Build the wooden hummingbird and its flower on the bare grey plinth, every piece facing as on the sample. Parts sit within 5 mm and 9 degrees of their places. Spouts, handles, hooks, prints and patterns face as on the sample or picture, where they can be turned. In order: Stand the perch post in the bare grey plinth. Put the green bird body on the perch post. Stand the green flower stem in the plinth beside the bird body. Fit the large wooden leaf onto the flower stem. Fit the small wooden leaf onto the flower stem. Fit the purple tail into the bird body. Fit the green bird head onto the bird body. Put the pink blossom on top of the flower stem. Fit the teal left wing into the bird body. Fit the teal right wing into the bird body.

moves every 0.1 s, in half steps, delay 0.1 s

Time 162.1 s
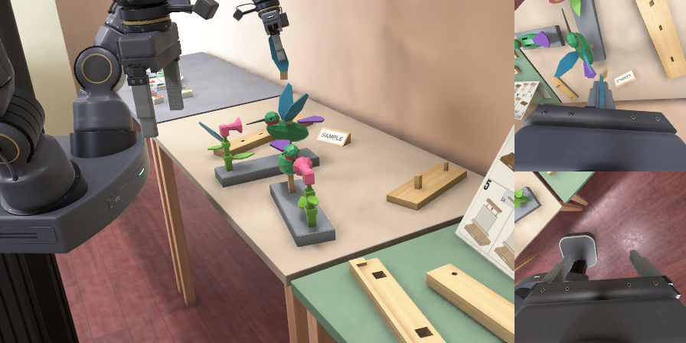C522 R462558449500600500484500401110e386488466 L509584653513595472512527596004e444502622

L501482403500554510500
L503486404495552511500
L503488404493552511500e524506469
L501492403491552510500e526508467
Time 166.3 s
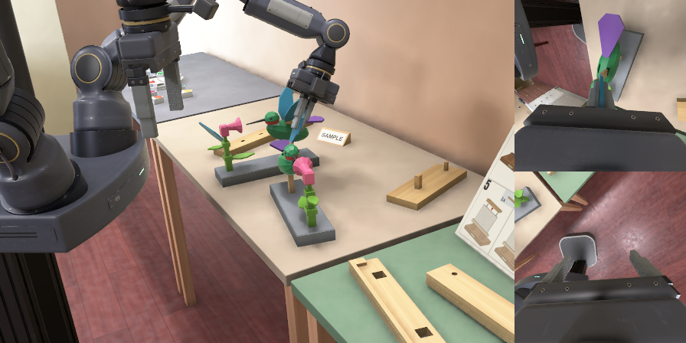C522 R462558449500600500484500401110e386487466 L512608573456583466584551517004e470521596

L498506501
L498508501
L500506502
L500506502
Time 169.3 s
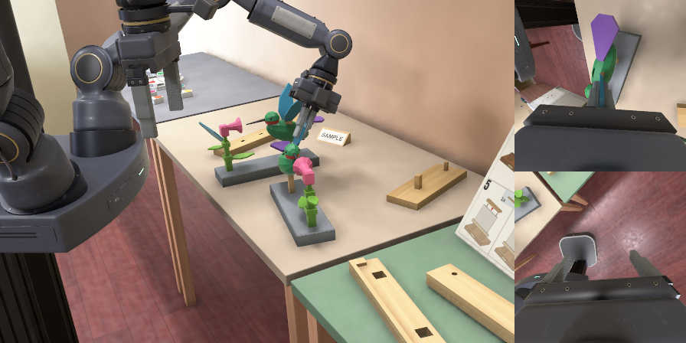C522 R462558449500600500484500401110e386487466 L513614574454581465583554516004e473527597

L500502502498500501500
L498502501
L496502499500500498500
hold
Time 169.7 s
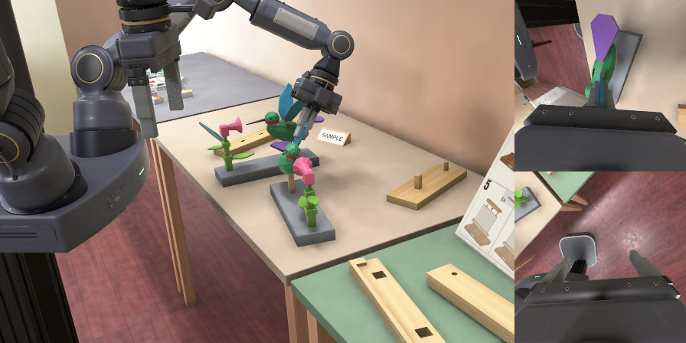C522 R462558449500600500484500401110e386487466 L513614574453581464582554515004e473527597

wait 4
L498498501500500500500
hold
hold
hold
L498498500500500500524
hold
hold
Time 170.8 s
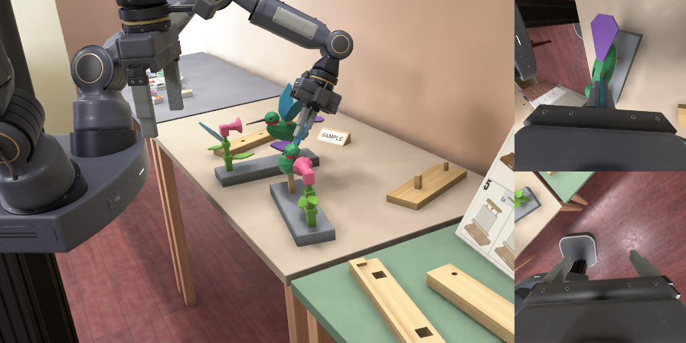C522 R462558449500600500484500401110e386487466 L513614574454581464583554515008e473527597

hold
hold
L498500501
L501496504
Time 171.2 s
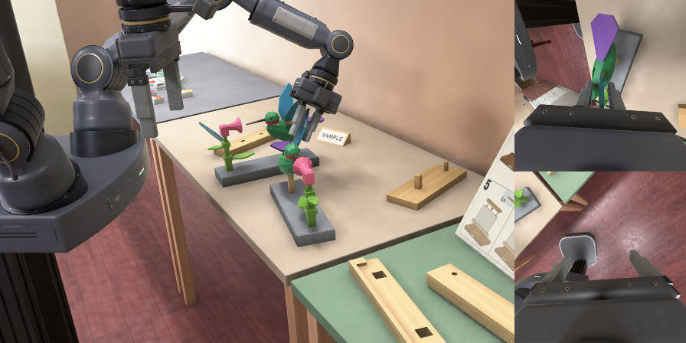C522 R462558449500600500484500401110e386487466 L513614574453581464583554515028e473527597

L504488507
L512476511500500498500
L520460519
L529446525
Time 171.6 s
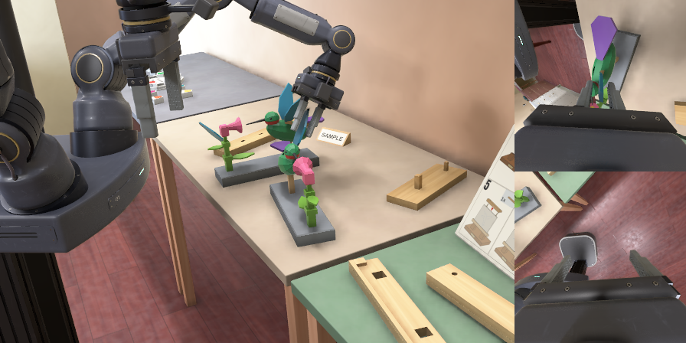C522 R462558449500600500484500401110e386487466 L516609576454581464583554515028e473527598

L532438528
L530436528
L524434528
L507432539504498501500
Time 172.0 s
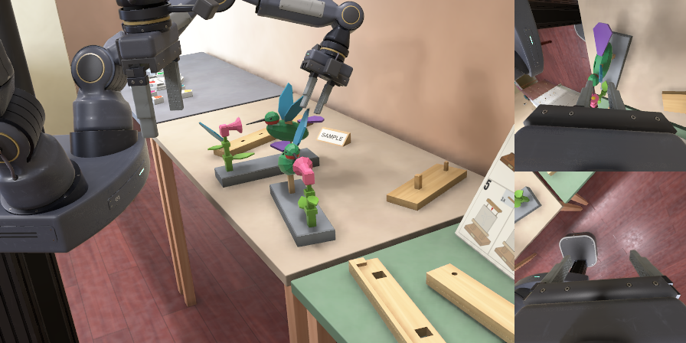C522 R462558449500600500484500401110e386487466 L523594583454581464583554516028e474529600

L474438557511496498500
L443454573522494495500
L422476578531494491500
L413496580538492489500e417402496
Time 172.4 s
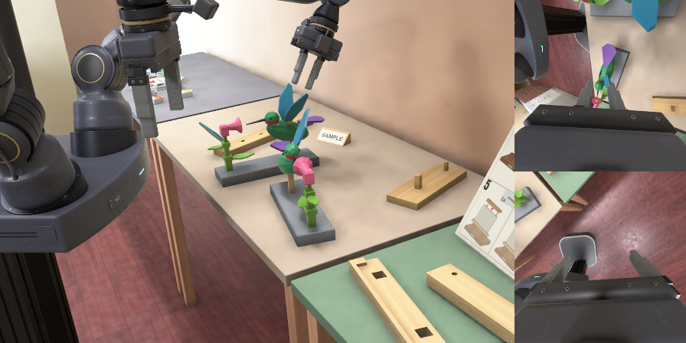C522 R462558449500600500484500401110e386487466 L514587596458587474584548526028e463513604

L411510579543488486500
L411520579547486485500
L411526577550486481500
L414530576550486479500
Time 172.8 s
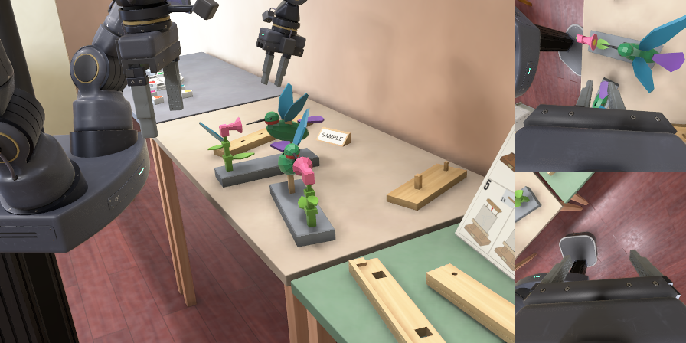C522 R462558449500600500484500401110e386487466 L493591614472596504585522549028e445497603

L416534574548486479500
L421538573549484477500
L423542574549484475500
L425546570547486474500
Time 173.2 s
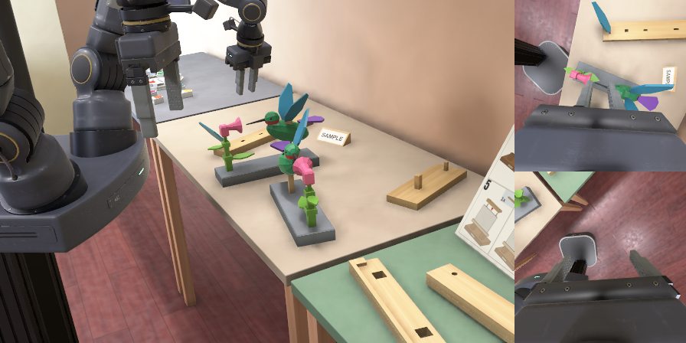C522 R462558449500600500484500401110e386487466 L479599628485594532580493559028e432489602

L428554569543486473500e509500436
L436554563539488474500e539518407
L449546549532492479500e557534401
L462542540525494483500e570550398
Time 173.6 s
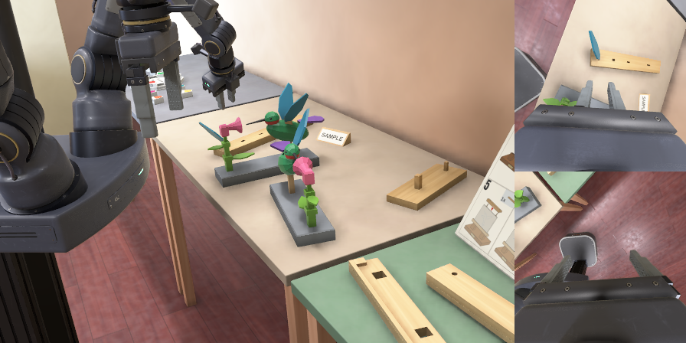C522 R462558449500600500484500401110e386487466 L466610640497583556571463560028e437492586

L466540537520494484500e583578378
L472540532517494488500e587614361
L475542529513496489500
L481544526513496489500
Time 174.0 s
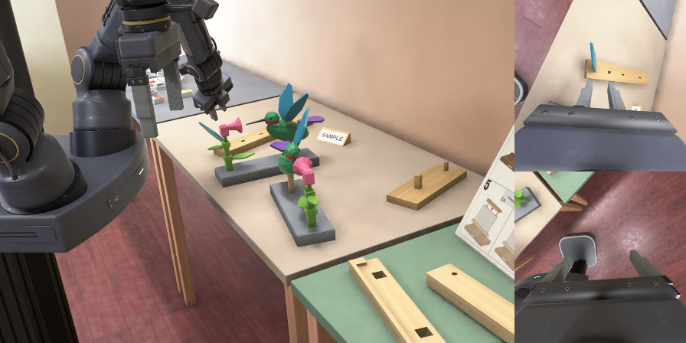C522 R462558449500600500484500401110e386487466 L460619647502575566565449556028e455515559

L481544526513496489500e555670408
L486552532511498490500e547664443
L489564536
L494562534
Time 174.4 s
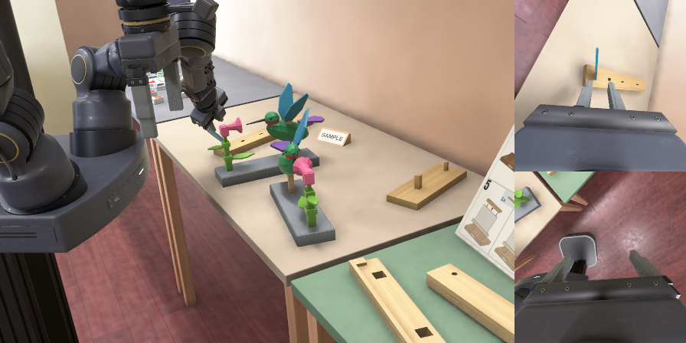C522 R462558449500600500484500401110e386487466 L457630654506570571560441554028e465549546

L495542528
L498522518
L498508508
hold
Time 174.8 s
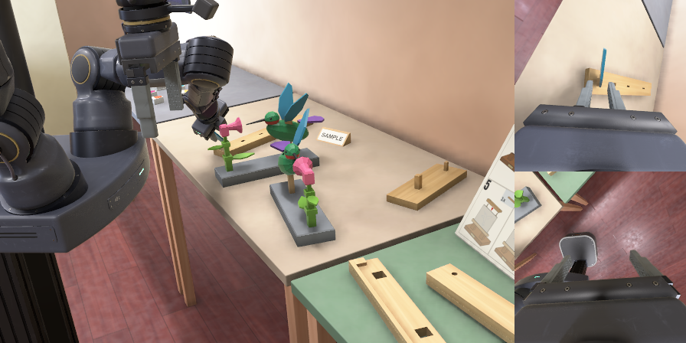C522 R462558449500600500484500401110e386487466 L457636658506570571560441554028e469559549

hold
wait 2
L501502506
L501508513
L501516521
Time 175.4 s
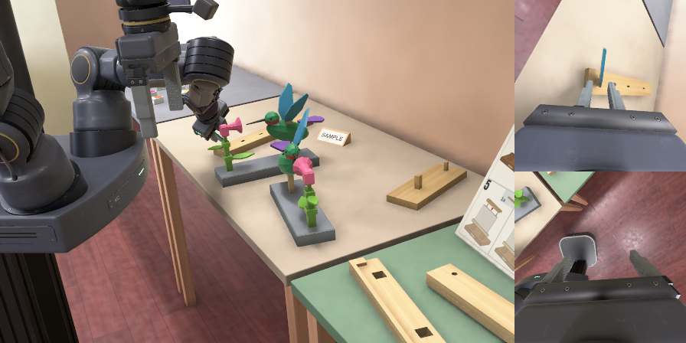C522 R462558449500600500484500401110e386487466 L457637659505570571560441554028e470560550

L502522525
L500524527
L500524525
L499518520
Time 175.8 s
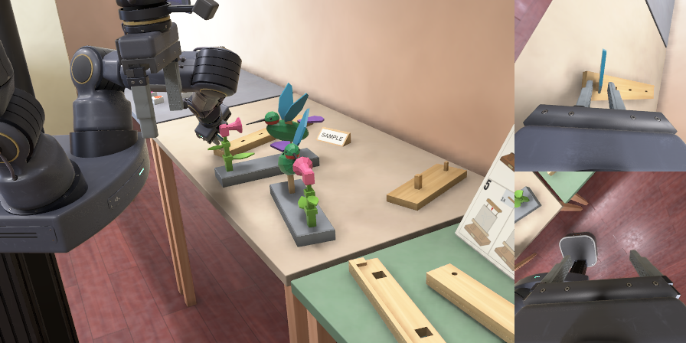C522 R462558449500600500484500401110e386487466 L458642664505570571560441554028e473567554

L499512514
L498506508
L500502502
hold
